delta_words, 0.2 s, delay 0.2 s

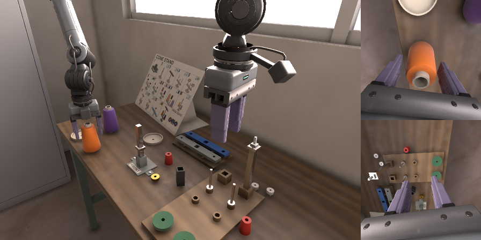R 89 220 388, 0 100 0, -65 0 -76, 42. L -342 450 761, -1 100 0, 91 1 42, 72. Base. Camera 528, 0 46 89, 100 -1 0

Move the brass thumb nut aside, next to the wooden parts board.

R left 23 down 17 away 28 cw 1 L up 29 B500500500
